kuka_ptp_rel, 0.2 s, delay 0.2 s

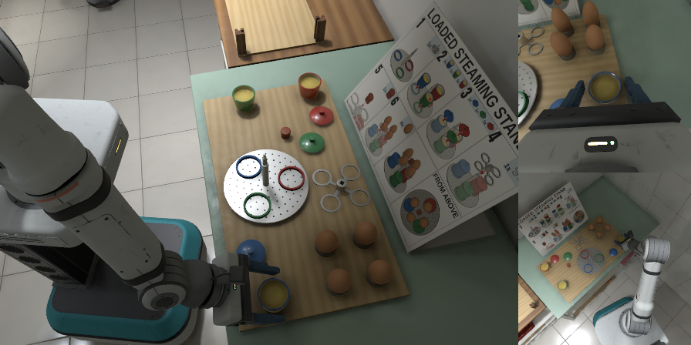R joints 35 36 127 121 38 20, 564 -206 52, 74 13 -66, 17 -99 0, 76. Torso joints 489. Camera 581 -385 770, -8 52 -85, 100 9 -4

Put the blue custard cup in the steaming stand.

GRIP(49.0)
